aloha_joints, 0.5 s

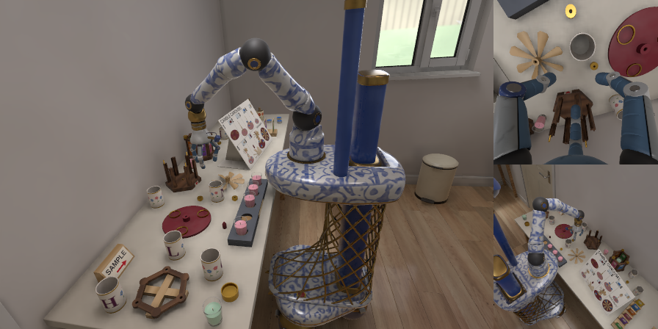R joints -50 38 -55 109 39 55 -60, 485 69 988, -2 2 -100, 80 60 0, 69, tips 0 -42 146, 37 21 146, -37 21 146. Torso joints 594. Base. Camera 81 1051 1491, 20 -87 -46, -98 -18 -8
[-0.877, 0.660, -0.956, 1.903, 0.685, 0.963, -1.053, 0.48, 0.000, -0.042, 0.146, 0.037, 0.021, 0.146, -0.037, 0.021, 0.146, 0.594, 0.000, 0.000, 0.000]

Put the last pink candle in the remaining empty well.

[-0.526, 0.794, -0.904, 1.606, 0.700, 1.104, -1.161, 0.49, 0.000, -0.042, 0.146, 0.037, 0.022, 0.146, -0.037, 0.022, 0.146, 0.595, 0.000, 0.000, 0.000]
